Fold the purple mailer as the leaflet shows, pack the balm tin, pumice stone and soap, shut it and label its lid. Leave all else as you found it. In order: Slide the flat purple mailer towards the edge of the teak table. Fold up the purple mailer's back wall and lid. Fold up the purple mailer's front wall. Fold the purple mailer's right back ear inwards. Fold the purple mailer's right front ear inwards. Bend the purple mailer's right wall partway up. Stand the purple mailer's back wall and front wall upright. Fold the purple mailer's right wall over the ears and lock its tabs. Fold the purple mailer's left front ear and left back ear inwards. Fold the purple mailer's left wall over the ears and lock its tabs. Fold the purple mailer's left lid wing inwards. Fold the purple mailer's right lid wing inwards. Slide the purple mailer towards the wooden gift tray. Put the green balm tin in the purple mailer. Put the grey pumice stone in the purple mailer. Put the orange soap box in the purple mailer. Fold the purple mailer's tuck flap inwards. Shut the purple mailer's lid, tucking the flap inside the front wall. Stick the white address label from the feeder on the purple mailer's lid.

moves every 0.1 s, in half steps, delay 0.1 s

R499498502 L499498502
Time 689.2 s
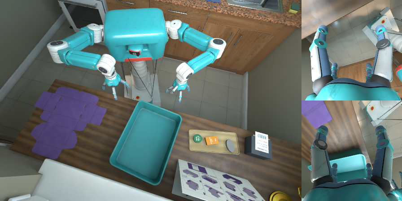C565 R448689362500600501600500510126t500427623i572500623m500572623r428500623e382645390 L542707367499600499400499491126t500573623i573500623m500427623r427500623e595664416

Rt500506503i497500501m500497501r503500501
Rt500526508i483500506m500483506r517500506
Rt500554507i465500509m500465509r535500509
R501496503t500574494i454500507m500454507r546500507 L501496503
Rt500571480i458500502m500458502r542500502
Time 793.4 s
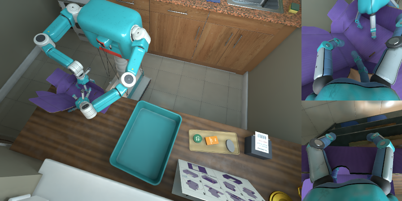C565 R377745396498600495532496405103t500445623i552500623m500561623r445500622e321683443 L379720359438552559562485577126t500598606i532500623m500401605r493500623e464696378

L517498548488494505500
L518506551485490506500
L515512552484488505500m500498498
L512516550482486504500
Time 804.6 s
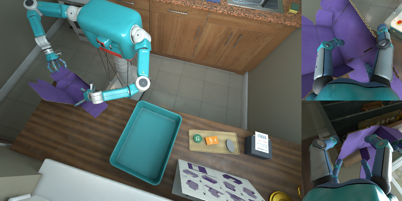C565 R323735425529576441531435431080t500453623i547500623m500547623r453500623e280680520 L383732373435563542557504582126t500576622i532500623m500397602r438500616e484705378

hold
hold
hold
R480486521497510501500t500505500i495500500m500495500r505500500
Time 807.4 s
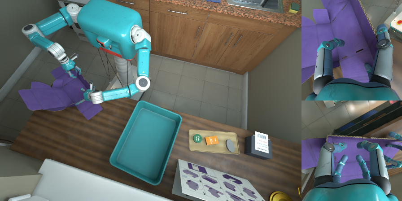C565 R364723408512599490507489401036t500476623i525500623m500525623r476500623e302678458 L383732373435563542557504582126t500575622i532500623m500403608r439500616e485705378

R523550487507500508500 L502496501
R512552495504500505500
R502540501
hold
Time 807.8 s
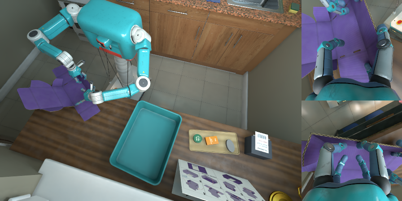C565 R369734405506600495508495400036t500476623i524500623m500525623r476500623e308683452 L383732373435563542557504582126t500576622i532500623m500403608r439500616e485705378

hold
R501498503502500501500 Lr502500499
Ri503500501 Lr503500499
hold
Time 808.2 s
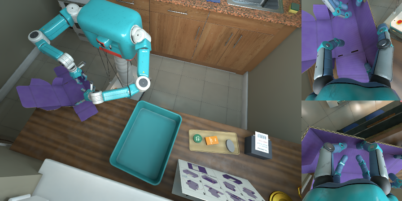C565 R369737405506600496508495400036t500476623i523500623m500525623r476500623e308684452 L383732373435563542557505582126t500576622i532500623m500403608r440500616e485705378

hold
R495478497t500498500i506500501m500502500r497500500 L501468503t500496501i498500500m500501500r516500508
R491456495i507500501 L502438501m500506503r521500508
R499436502495502504500i504500501 L507426499493504501500m500505503
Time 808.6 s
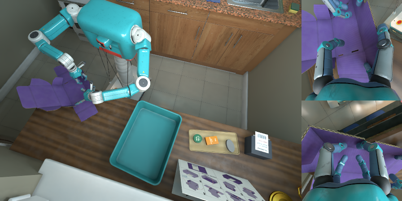C565 R368735404506600496508496400037t500475623i525500623m500525623r475500623e308684452 L383730373435563542557504582126t500575622i531500623m500403608r444500616e485704377

R514434512491504509500i501500500 L513436501487510499500m500505502r514500502
R522456519485508515500i498500500 L523452499481516501500m500509505r512500501
R522484519480510519500 L526466498477520501500m500510507r504500501
R522500519479512522500 L529478498475520500500m500512508r504500500
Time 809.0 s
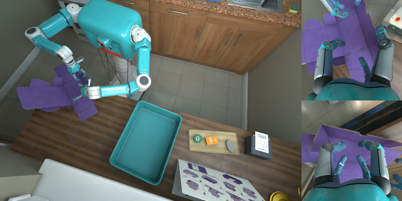C565 R370724406500599490505490401040t500474623i528500624m500526623r473500623e309676451 L386717372438567540563512577126t500572623i530500623m500411613r465500623e486696375

R521506520479512522500 L530484496475520500500m500512508r503500500
R519508520477512521500 L530488496475520500500m500513506
R520510518477512521500e536486476 L527486497474520502500m500513504
R520510518479512522500e544474474 L529486498474520502500m500513502
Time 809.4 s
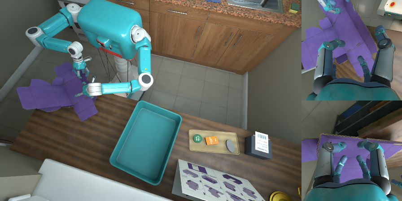C565 R374725409482595475500474403040t500474623i527500623m500527623r473500623e315673447 L392714371443574536573525564126t500572623i530500623m500424622r469500623e489692375

R522510519479512522500e554464473 L530486496475520500500m500513500r501500500
R519510520479512522500e563462473 L529484498475520500500m500511500
R517510519480512521500e566464475 L526488498477520501500m500511499
R510504510487508511500e542476486 L517492498486512501500m500511500
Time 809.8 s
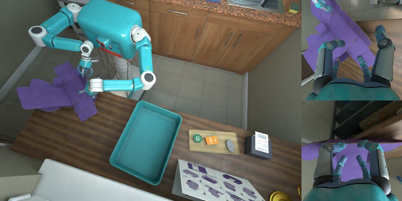C565 R377728413462584461497457410040t500474623i527500623m500527623r473500623e329665440 L399711370448581528582538544118t500573623i530500623m500442623r470500623e494688375

R504500505e514492496 L506494501m500512500
R499498502500500500500e500500500 Lm500512500
Re501502498 Lm500512500
Lm500512500
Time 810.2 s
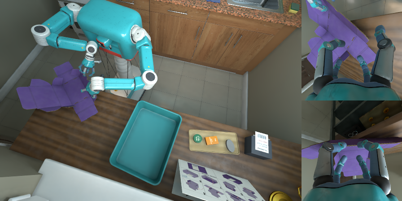C565 R378729414458581459496453412040t500474623i527500623m500527623r473500623e331664439 L400711370449582527583540539106t500572623i530500623m500453623r470500623e495688375

Lm500512500
Lt500489503i491500498m500508499r509500498
Lt500467501i472500487m500526490r528500487
Lt500485500i501500500m500504500r499500500
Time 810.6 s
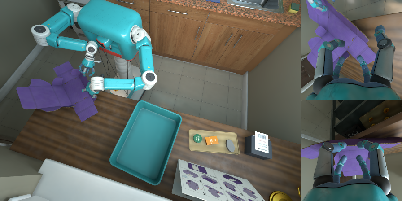C565 R378729414458581459496453412040t500474623i527500623m500527623r473500623e331664439 L400710370449581527583539539091t500571624i528500623m500466623r471500623e495688375

L501498503t500487497
Lt500492498
Lt500488499
Lt500488500
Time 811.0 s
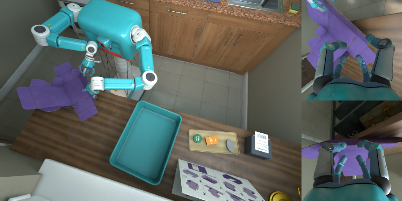C565 R378729414458581459496453412040t500474623i527500623m500527623r473500623e331664439 L400711370449581527583539539063t500548623i526500622m500472623r474500622e495688375

Lt500488500
Lt500493499i490500497m500510497r510500497
Lt500480493i471500486m500529486r529500486
R501504503498500504500 Lt500498500i502500501m500498501r498500501
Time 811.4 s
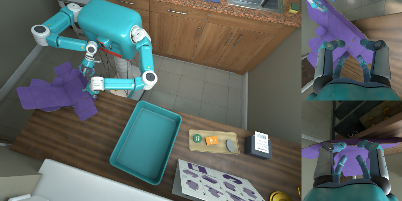C565 R378729414458581459496453412040t500474623i527500623m500527623r473500623e331664439 L400711370449581527583539539048t500534623i528500623m500472623r472500622e495688375

R499520502492500510500e523492492 Lt500500501i510500503m500490503
R492532498492500511500e530490491
R484532491493500508500e515500494
R477528487497500505500
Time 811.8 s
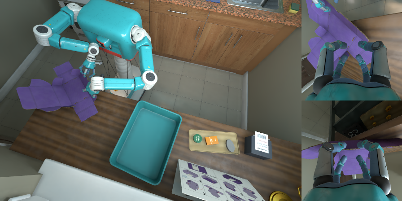C565 R377734413453576455499449414040t500474623i527500623m500527623r473500623e335663438 L401710370449581527583540539044t500529623i527500623m500472623r472500623e495688375

R476526485498500504500
R482520488498500504500
R491510495
hold
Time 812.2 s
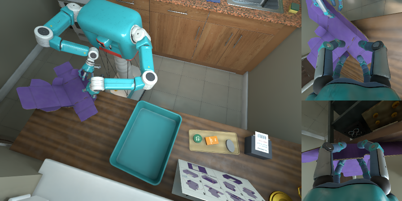C565 R372739410451575454501448415040t500474623i527500623m500527623r473500623e334665438 L400711370449581527583539539046t500530623i529500623m500470623r471500623e495688375

hold
R501496503
hold
Rt500505500i494500500m500495500r504500501
hold
Rt500505500i494500500m500494500r505500500
Rt500505500i494500500m500494500r506500500
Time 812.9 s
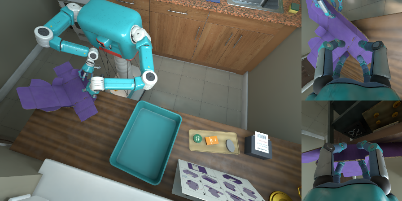C565 R372739410452575454501448415032t500478623i522500624m500523623r476500624e334665438 L400711370449581527583539539046t500530623i529500623m500470623r471500623e495688375

Rt500505500i494500500m500494500r506500500
Rt500505500i494500500m500494500r506500500
Rt500505500i494500500m500494500r506500500
Rt500505500i494500500m500494500r506500500
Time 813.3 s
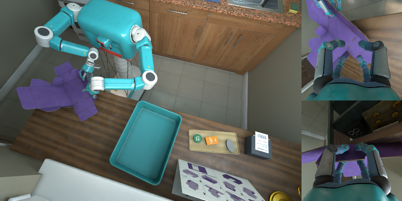C565 R372739410452575454501448415022t500483623i517500624m500517624r481500624e334665438 L400711370449581527583539539046t500530623i529500623m500470623r471500623e495688375

Rt500505500i493500500m500494500r506500500
Rt500505499i493500499m500494499r506500499
Rt500505500i493500499m500494499r507500499
Rt500505500m500494499r506500499
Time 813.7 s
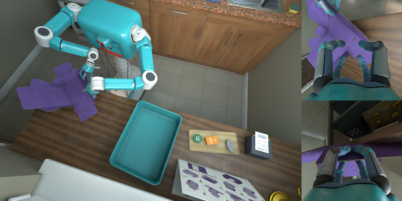C565 R372739410452575454501448415010t500489623i510500624m500511624r487500624e334665438 L400711370449581527583539539046t500530623i529500623m500470623r471500623e495688375

Rt500502500i498500499m500498499r501500499
Rt500506495i487500492m500488493r511500493
Rt500513490i477500484m500478485r521500486
Rt500518486i471500477m500472478r527500479
Rt500517488i472500478m500473479r526500481
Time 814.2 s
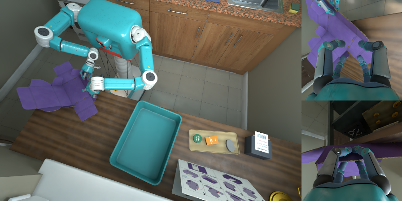C565 R372739410452575454501448415003t500492622i507500623m500508623r492500622e334665438 L400711370449581527583539539046t500530623i529500623m500470623r471500623e495688375

Rt500516489i473500479m500474480r525500482
hold
hold
B500500504
B500500517
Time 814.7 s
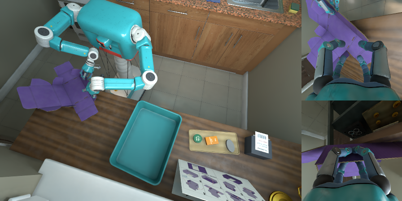C565 R372739410452574454501448415002t500493621i507500623m500508622r492500622e334665438 L400711370449581527583539539046t500530623i529500623m500470623r471500623e495688375

B500500535
R504498500 L505496503 B500501549
L504498500 B500503551
B500505543
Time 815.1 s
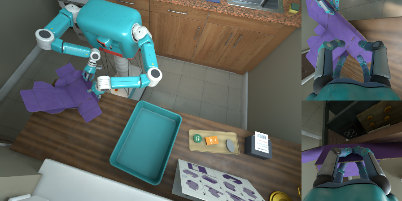C565 R381739406457574449510448415002t500493621i507500623m500508622r492500622e340665427 L413710369446582521578539548046t500530623i529500623m500470623r471500623e508688385

B500506527
hold
R498498504 L496496503
hold
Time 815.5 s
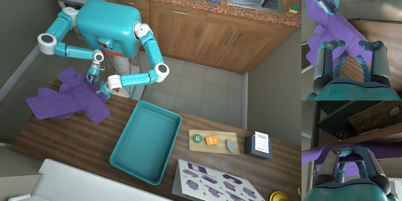C565 R386739403460574447515448416002t500493621i507500623m500508622r492500622e343665423 L421711368445581518575539553046t500530623i529500623m500470623r471500623e513688389

hold
hold
R504498505500484500500 B500500500
R507498508500470500500
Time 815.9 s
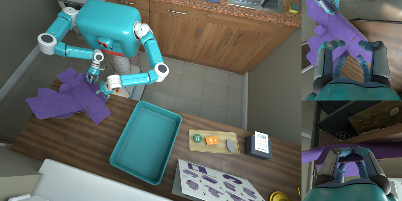C565 R386739403461574446516448416002t500493621i507500623m500508622r492500622e342665424 L420711368445581518575539553046t500530623i529500623m500470623r471500623e512688389

R509498509500464500500
R509498509500462500500
R509498509500462500500
R507498508500462500500
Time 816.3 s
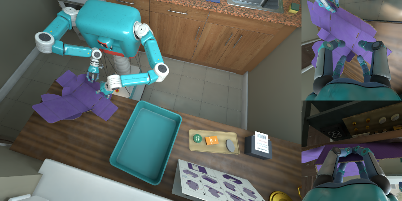C565 R388739404475574438536448423002t500493621i507500623m500508622r492500622e339663424 L420711368445581518575539553046t500530623i529500623m500470623r471500623e512688389

R507498508500462500500m501473479e476484510
R509498509500464500500e479482509
R505498507502478501500e485490506
hold
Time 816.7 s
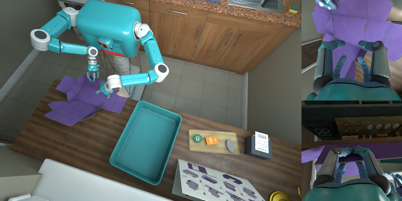C565 R390739406493574433555447435002t500493621i507500623m500508622r492500622e334660426 L420711368445581518575539553046t500530623i529500623m500470623r471500623e512688389

hold
R500498500
L496502503
L473526503
